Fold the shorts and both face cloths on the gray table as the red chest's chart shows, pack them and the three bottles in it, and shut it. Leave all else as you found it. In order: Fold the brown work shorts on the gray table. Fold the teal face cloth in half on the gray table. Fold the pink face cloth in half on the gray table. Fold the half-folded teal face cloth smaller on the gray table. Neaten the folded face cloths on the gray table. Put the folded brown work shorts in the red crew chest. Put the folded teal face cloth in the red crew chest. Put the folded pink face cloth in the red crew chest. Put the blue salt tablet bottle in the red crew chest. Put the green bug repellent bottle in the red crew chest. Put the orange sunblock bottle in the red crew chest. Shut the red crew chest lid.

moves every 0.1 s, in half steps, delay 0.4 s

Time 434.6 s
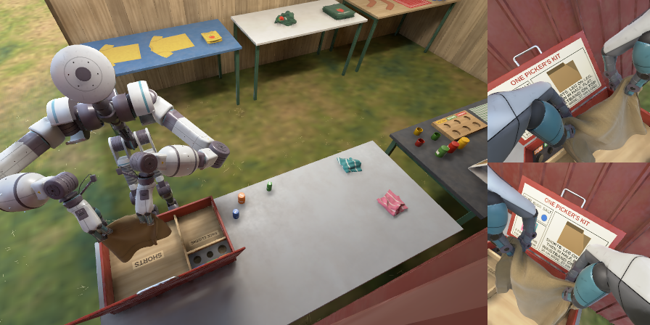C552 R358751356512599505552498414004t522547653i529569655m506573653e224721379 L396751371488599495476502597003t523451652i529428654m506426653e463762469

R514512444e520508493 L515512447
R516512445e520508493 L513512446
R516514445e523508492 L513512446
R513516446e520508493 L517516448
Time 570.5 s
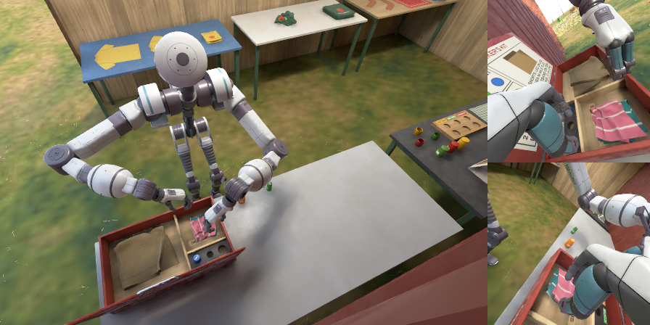C552 R417796408503599488593502538039t521529653i530588655m506588654e286735436 L469790388500600499579500562045t521475653i530409655m505409655e549777492

L566502575t500501500i500499500m500499500e552492583
L567502573t500504500i500497500m500497500
L567502573t500501500i500499500m500499500
L565508572t500504500i500497500m500497500
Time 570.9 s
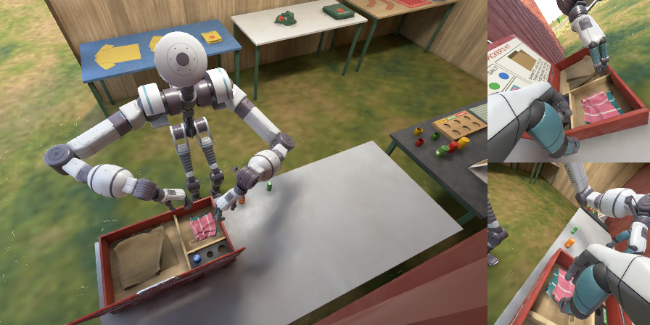C552 R417796408503599488593502538039t521529653i530588655m506588654e286735436 L481789400500600499579500562050t521477653i530407655m505407655e557778503

L566508570t500501500i500499500m500499500
L563510571t500503500i499498500m500498500
L563510571
L562512568
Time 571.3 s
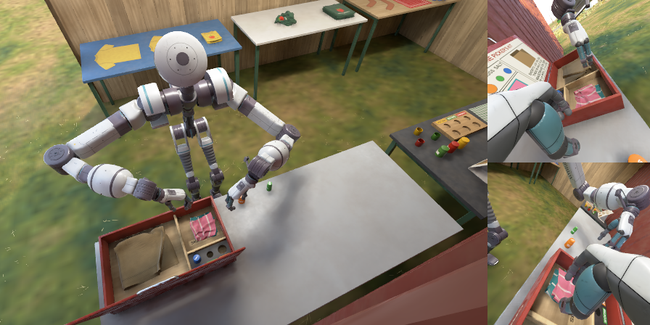C552 R417796408503599488593502538039t521529653i530588655m506588654e286734436 L494790416500600499579500562055t521479653i530404655m505404655e567776521

L562514568i500499500
L559516566
L558518563
L557522561e518462589
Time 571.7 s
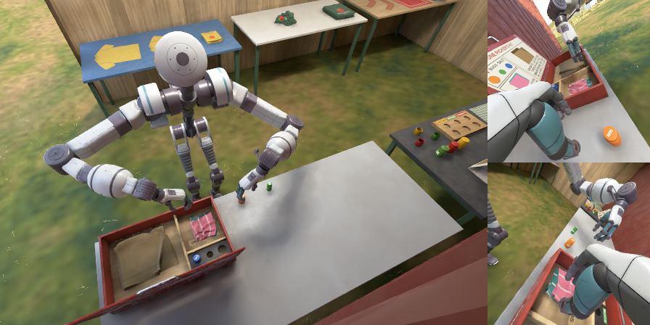C552 R417796408503599488593502538039t521529653i530588655m506588654e286734436 L508792432500600499579500562059t521482653i529403655m505402655e576773544

L556526560
L553530556
L548534553
L544538548
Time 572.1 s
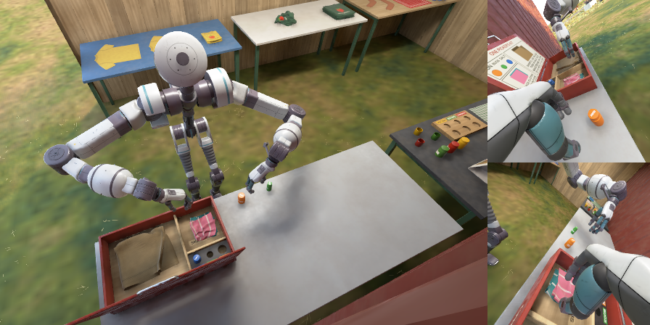C552 R417796408503599488593502538039t521529653i530588655m506588654e286734436 L520795445500600500579500562060t521482653i530402655m505402655e580767563

L540544544
L535550536
L527552529
L519554523
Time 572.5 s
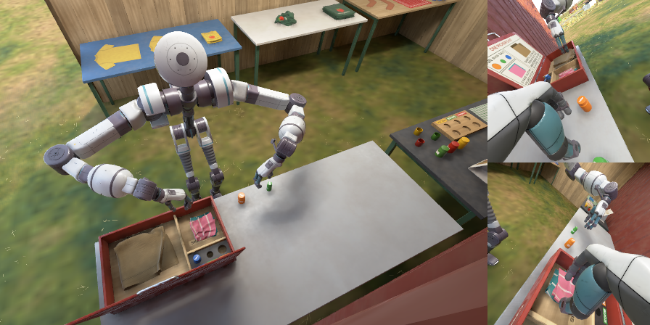C552 R417796408503599488593502538039t521529653i530588655m506588654e286735436 L530800455500600500579500562060t521482653i530402655m505402655e582761576

L513554517
L510552510
L506550506
L502546504
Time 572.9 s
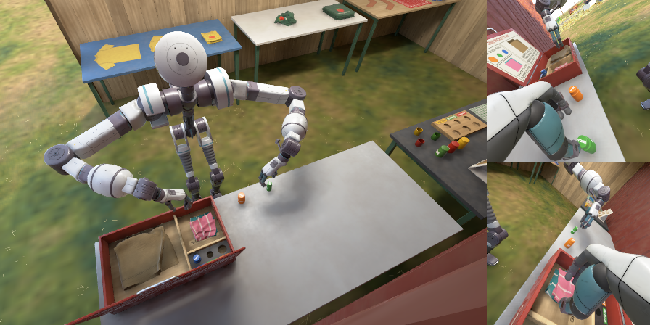C552 R417796408503599488593502538039t521529653i530588655m506588654e286735436 L537810463500600500579500562060t521482653i530402655m505402655e581756586

L501538503
L502522501
hold
hold
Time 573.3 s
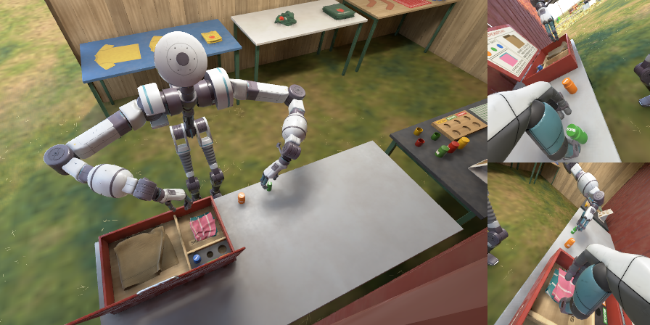C552 R417796408503599488593502538039t521529653i530588655m506588654e286734436 L539821466500600500579500562060t521482653i530402655m505402655e581757589

L500500500
Lt500498500i500502500m500502500
Lt500495500i500505500m500505500
Li500503500m500502500
